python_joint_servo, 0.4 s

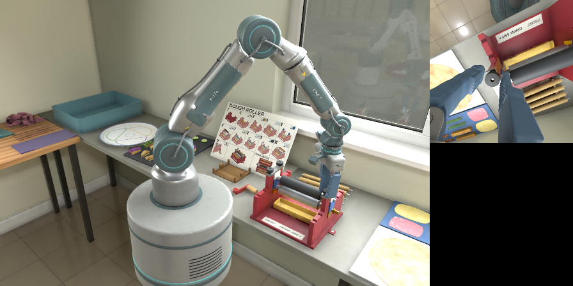R joints 115 32 109 0 39 -2, -190 -467 187, 0 0 -100, 92 -39 0, 34. Torso joints 253. Base. Camera -828 380 838, 77 -48 -43, -53 -85 0
arm.servo_j([2.011, 0.553, 1.911, -0.005, 0.673, -0.038])
arm.gripper.move(0.034)
torso.move(0.253)
base.move(0.000, 0.000, 0.000)

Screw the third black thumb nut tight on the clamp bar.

arm.servo_j([2.027, 0.530, 1.955, 0.001, 0.652, -1.020])
